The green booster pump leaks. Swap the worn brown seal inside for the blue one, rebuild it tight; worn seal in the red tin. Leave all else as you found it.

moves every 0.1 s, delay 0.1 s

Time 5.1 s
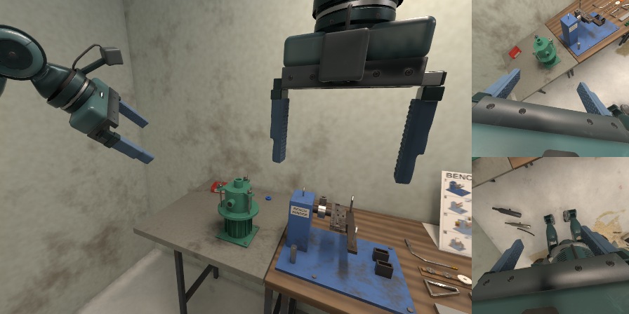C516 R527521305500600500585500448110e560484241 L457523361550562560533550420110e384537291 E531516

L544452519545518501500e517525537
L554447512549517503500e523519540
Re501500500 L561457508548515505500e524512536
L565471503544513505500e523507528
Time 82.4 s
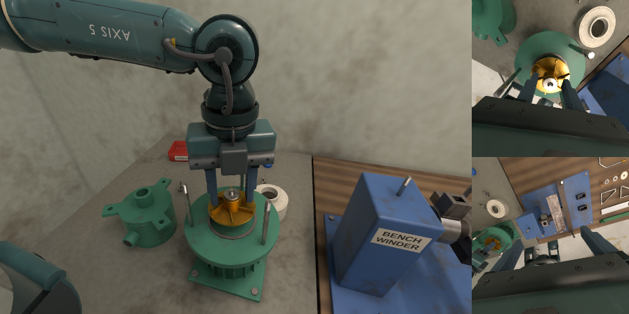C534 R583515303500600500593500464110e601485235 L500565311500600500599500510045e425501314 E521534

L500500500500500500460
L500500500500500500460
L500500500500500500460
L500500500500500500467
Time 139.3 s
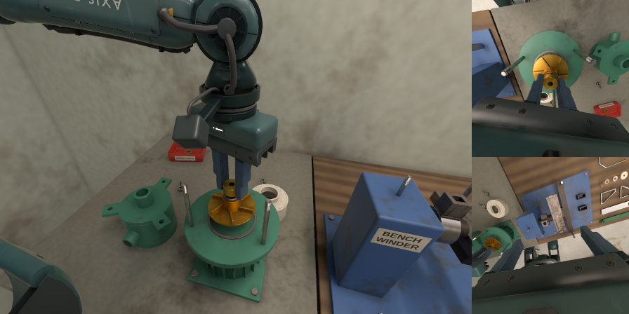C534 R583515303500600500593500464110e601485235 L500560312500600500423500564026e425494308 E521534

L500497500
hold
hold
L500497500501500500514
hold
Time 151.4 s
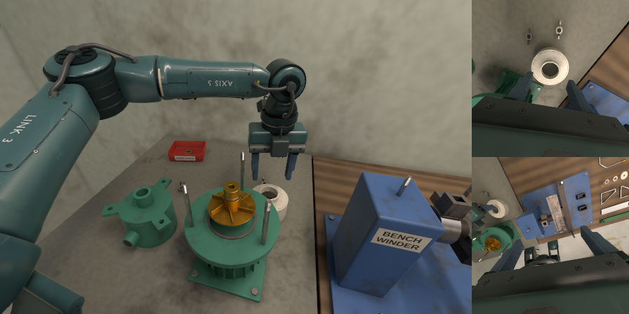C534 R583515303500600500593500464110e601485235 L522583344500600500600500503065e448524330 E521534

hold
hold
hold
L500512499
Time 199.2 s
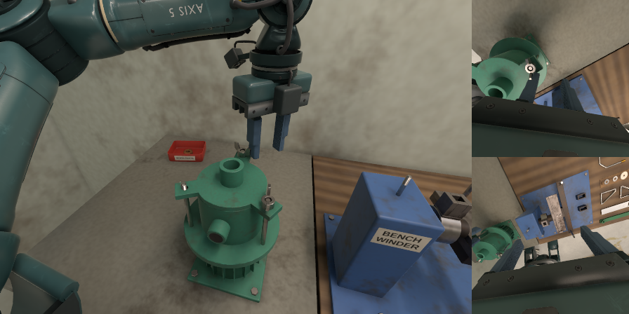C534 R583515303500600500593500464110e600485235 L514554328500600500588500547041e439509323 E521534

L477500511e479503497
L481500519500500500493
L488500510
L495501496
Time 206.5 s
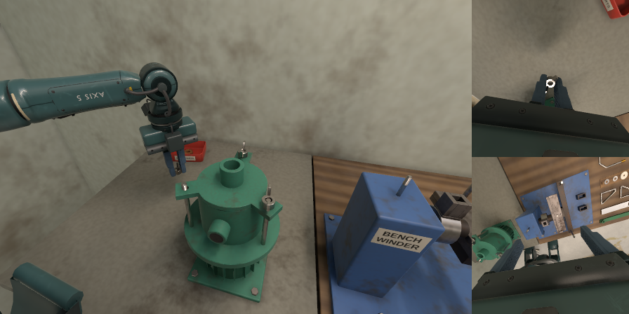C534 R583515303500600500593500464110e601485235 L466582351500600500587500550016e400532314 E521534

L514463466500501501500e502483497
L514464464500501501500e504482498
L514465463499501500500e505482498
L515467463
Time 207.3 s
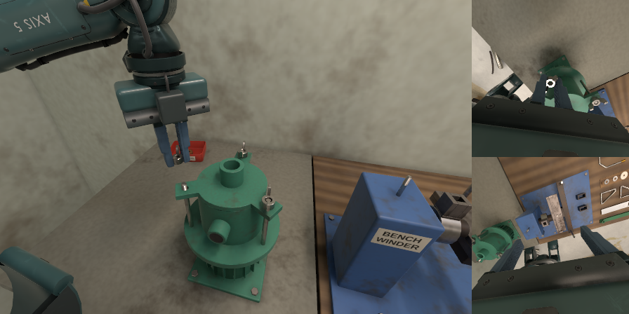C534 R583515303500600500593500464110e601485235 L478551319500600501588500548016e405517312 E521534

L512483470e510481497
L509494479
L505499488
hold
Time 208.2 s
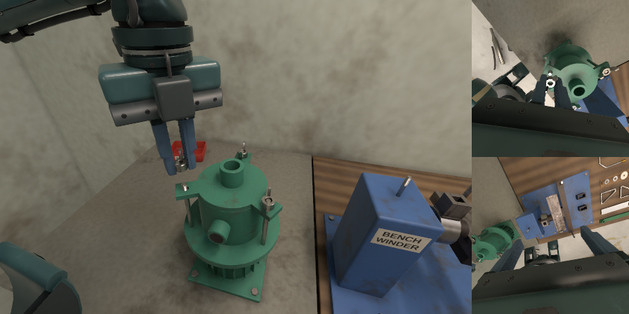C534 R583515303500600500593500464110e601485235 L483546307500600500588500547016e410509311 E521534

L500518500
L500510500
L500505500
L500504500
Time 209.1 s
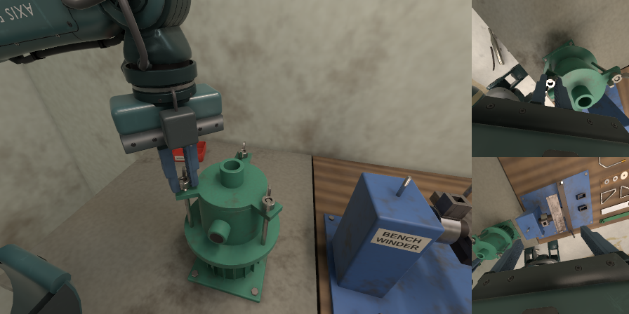C534 R583515303500600500593500464110e601485235 L483553307500600500588500547016e409512313 E521534

hold
L501501500
hold
hold
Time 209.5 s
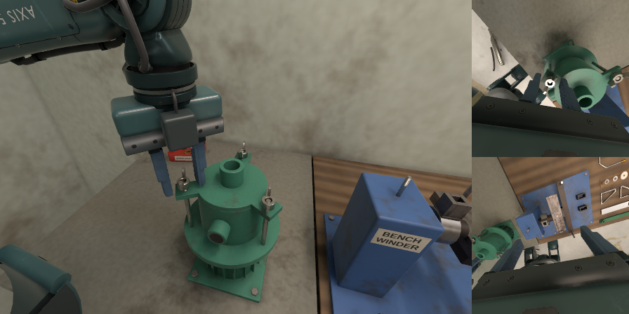C534 R583515303500600500593500464110e601485235 L483554307500600500589500546040e409512313 E521534

hold
L499500498
L498499487
L495497476e495494493
L487498477e488498489
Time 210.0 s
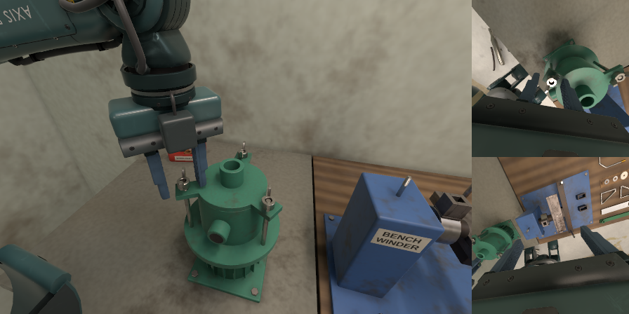C535 R583515303500600500593500464110e601485234 L482554305500600500589500547042e409512312 E521534

L479500487
L477500503
L478500516
L488500525
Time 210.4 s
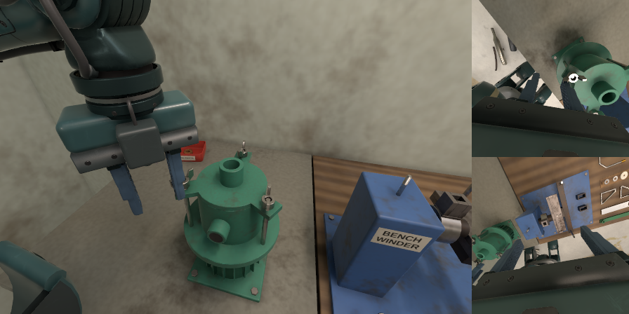C534 R583514303500600500593500464110e601485235 L475553300500600500589500546042e402514308 E521534

L500500527
L513501519
L522500508e518487510
L524500493
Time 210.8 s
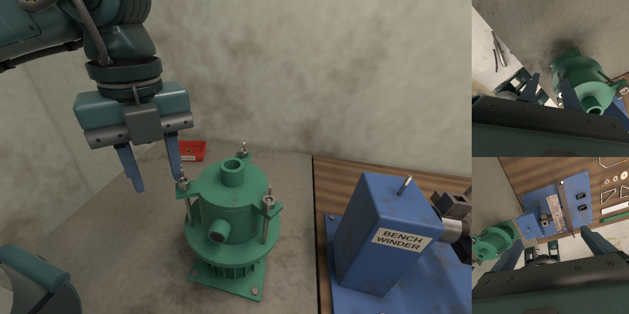C534 R583514303500600500593500464110e601485235 L474553309500600500589501546041e402517309 E521534

L520500480
L508501473
L495500474
L482500485
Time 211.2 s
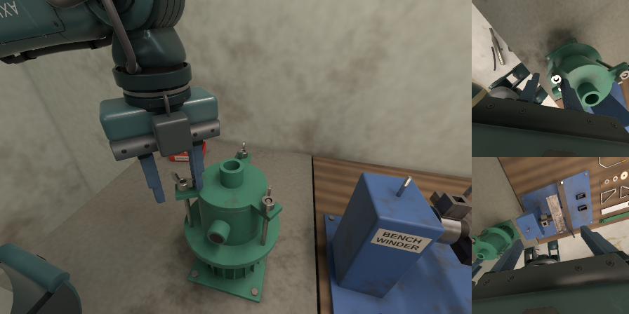C535 R583515303500600500593500464110e601485235 L482553303499600500589500546042e408511311 E521534

L476500498
L477500513
L484500524e485512493
L497501527
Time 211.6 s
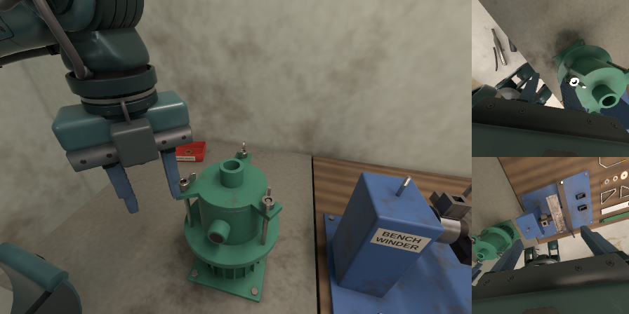C534 R583515303500600500593500464110e601485235 L474553301500600500589500546042e401516308 E521534

L510500522
L520500510
L524500497
L521500483
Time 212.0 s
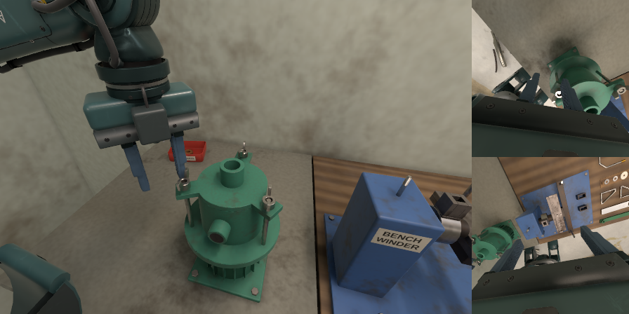C534 R583515303500600500593500464110e601485235 L476553309499600500589501546041e403516310 E521534

L512500474
L499500473
L486500481
L478500496
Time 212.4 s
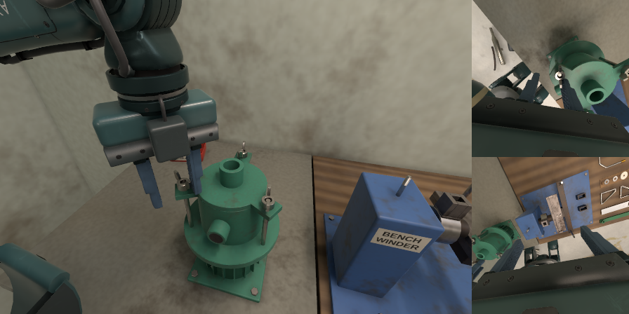C534 R583515303500600500593500464110e600485235 L481553301499600500589500546042e407511311 E521534

L475501509e476515488
L482501521
L492500527
L507500524500499500500
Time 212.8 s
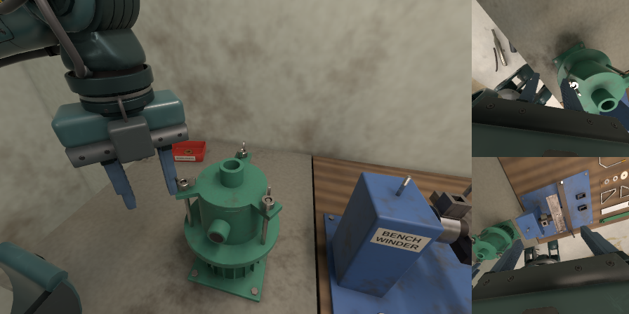C534 R583515303500600500593500464110e601485235 L473553303500600500589500546042e399517308 E521534

L518500515
L524500500
L523500487
L514500476e512486501
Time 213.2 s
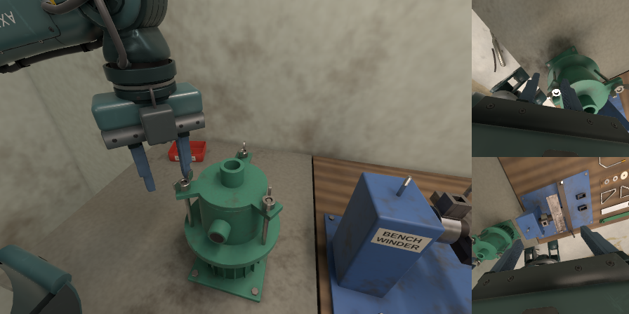C534 R583515303500600500593500464110e601485235 L478553309500600500588500547041e405515311 E521534

L503500472e502490496
L489500479e490499492
L479500490
L475501505
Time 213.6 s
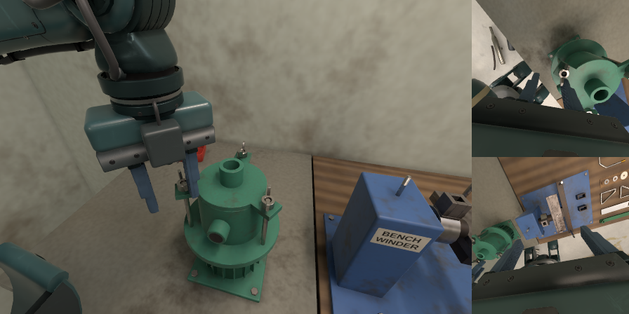C534 R583515303500600500593500464110e600485235 L480553300500600500588500547042e406511310 E521534

L478500518
L490500526
L503500527
L516500517
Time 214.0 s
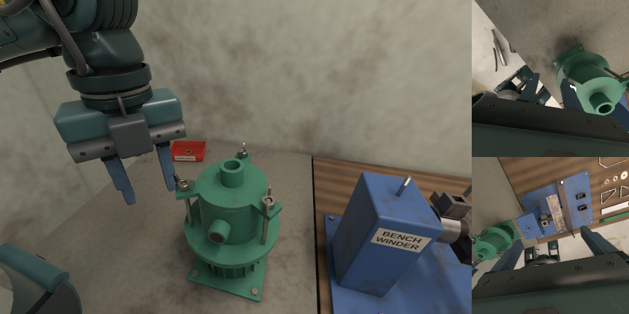C534 R583515303500600500593500464110e601485235 L472554305501600500588500547041e399518308 E521534

L523500505
L523500490e520484507
L518500481500500500493e516484503
L511501490
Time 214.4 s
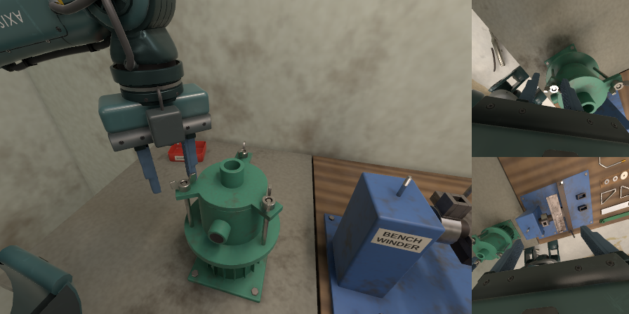C535 R583515303500600500593500464110e601485234 L480554308500600500588500547041e406514311 E521534

L504501505
L500501510
hold
hold
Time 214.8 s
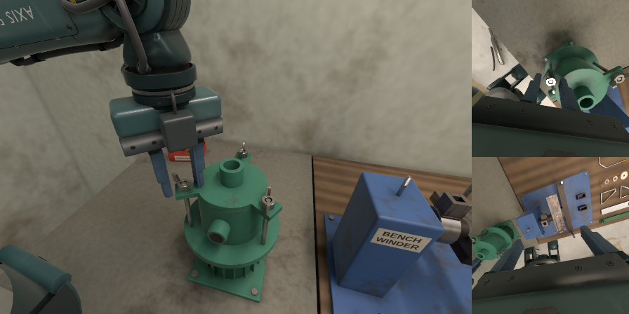C535 R583515303500600500593500464110e601485234 L483554307500600500588500547034e409512313 E521534

L500500499500500500466
L500500500
hold
hold
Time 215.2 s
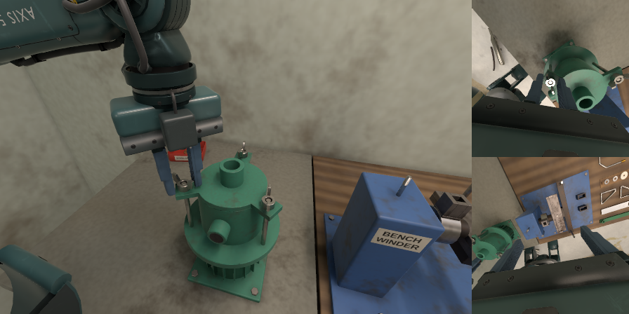C534 R583515303500600500593500464110e601485235 L483554307500600500588500547023e409513313 E521534

hold
hold
L501500500500504500500
L501500500500523500500
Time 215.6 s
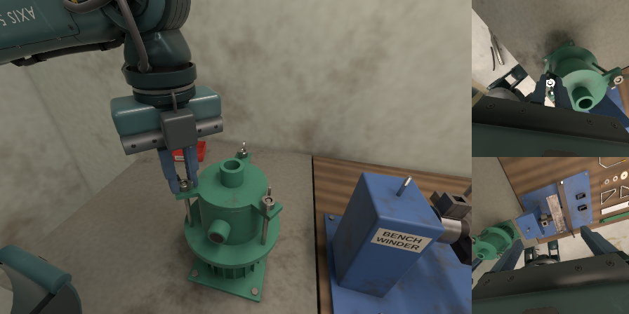C534 R583515303500600500593500464110e601485235 L483554307500600500588500547016e409513313 E521534

L501500500501544500500e502507505
L500500500501554500500
L500500499500555500500e502509506
L500500499500555500500
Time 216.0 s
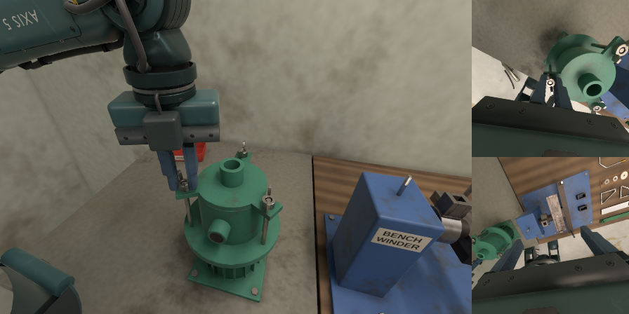C534 R583514303500600500593500464110e601485235 L483554307500600500600500495016e409515315 E521534

L500500500500552501500
L499500500500534501500e502504503
L499500500
L499500500500503500500
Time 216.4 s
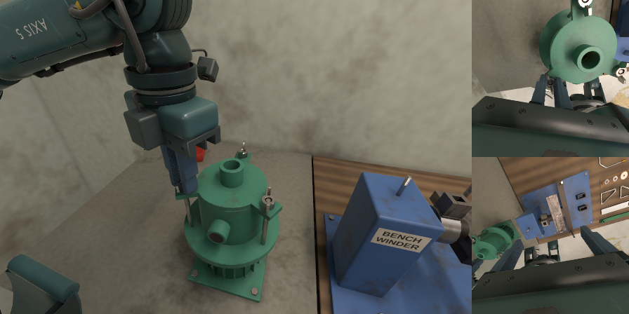C534 R583515303500600500593500464110e601485235 L483554307500600500575500434016e410519317 E521534

hold
L499500500500503500500
L499500500500508500500
L499500500500513501500
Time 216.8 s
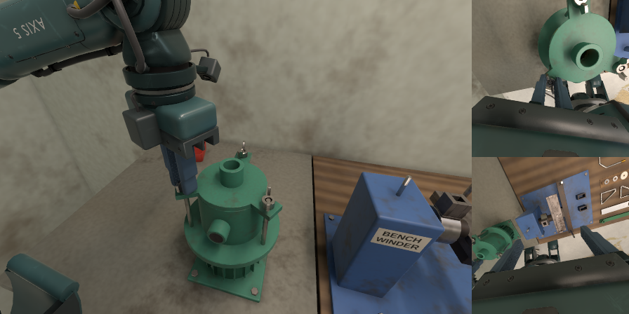C534 R583515303500600500593500464110e601485235 L483554307500600500573500432016e410519317 E521534

L499500500500510501500
hold
hold
L499500500500502500520
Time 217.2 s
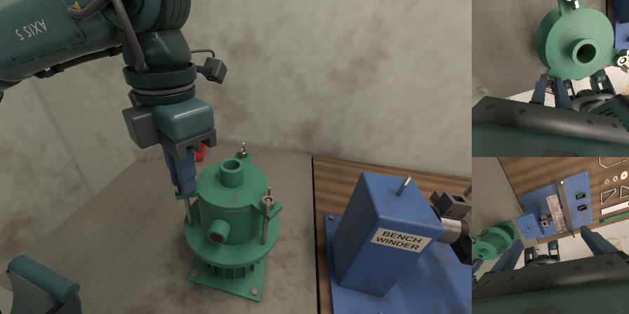C534 R583515303500600500593500464110e601485235 L483554307500600500566500425016e410519317 E521534

hold
hold
hold
L501498500
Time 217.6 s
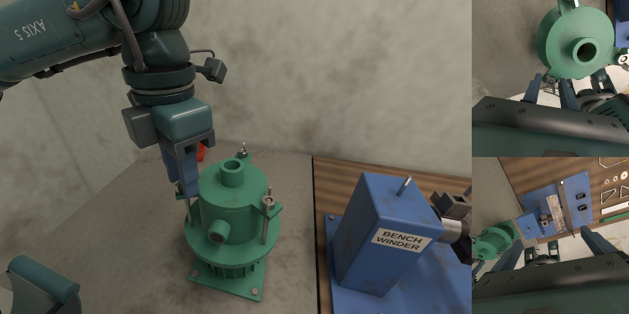C534 R583515303500600500593500464110e601485235 L483554307500600500565499424036e410519317 E521534

L500488500
L500478501501500500510
L498474505501499500500
L495474512500498500531e498488493
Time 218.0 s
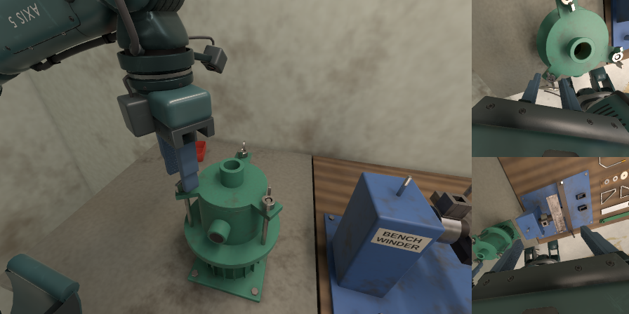C534 R583515303500600500593500464110e601485235 L483549307500600500565500424038e411518317 E521534

L490474524499497500500e492484487
L485473533500496500525e491485486
L483473540500495500500e493486487
L483476541500495500500e497487489
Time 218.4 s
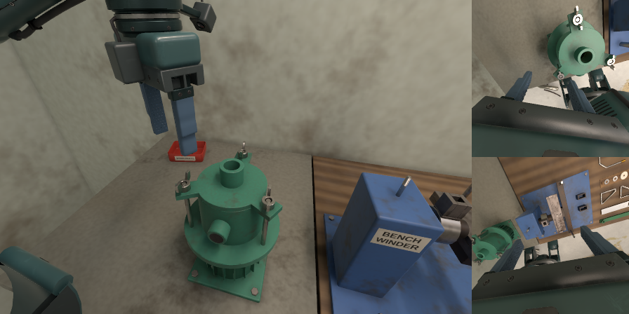C534 R583515303500600500593500464110e601485235 L479538317500600500568499426073e409512313 E521534

L483478542501495501500e500488492
L483481540501495501500e503489495
L486489533501496500500e503493498
L490497524501497500500e502499500
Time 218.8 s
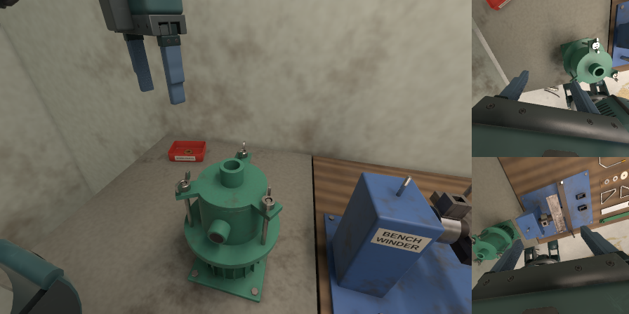C534 R583515303500600500593500464110e601485235 L471528334500600499573500432080e409507309 E521534

L495501513e501500501
hold
hold
hold
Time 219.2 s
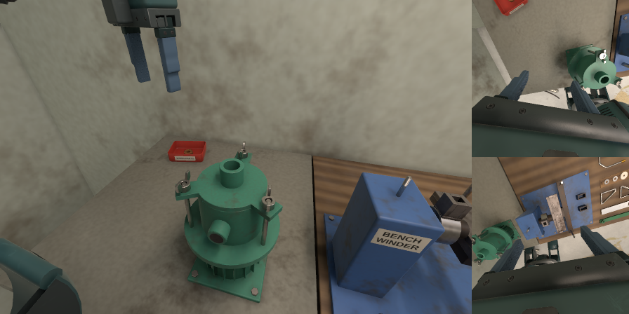C534 R583515303500600500593500464110e601485235 L469527341500600500575500434080e409507309 E521534

hold
hold
hold
hold
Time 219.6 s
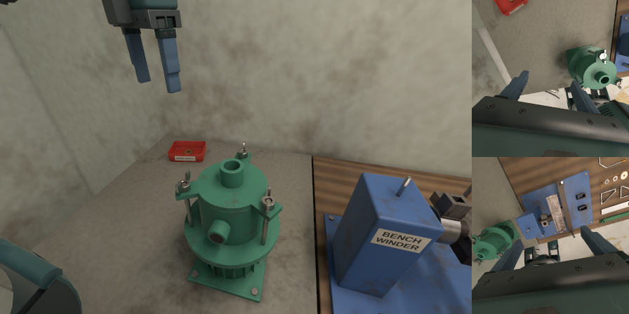C534 R583515303500600500593500464110e601485235 L469528341500600500575500434080e409507309 E521534

hold
hold
hold
hold
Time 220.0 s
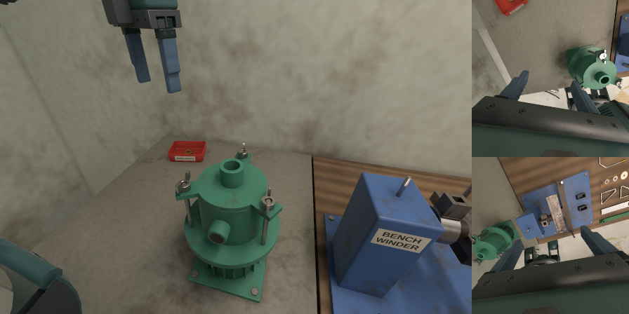C534 R583515303500600500593500464110e601485235 L469528341500600500575500434080e409507309 E521534

done
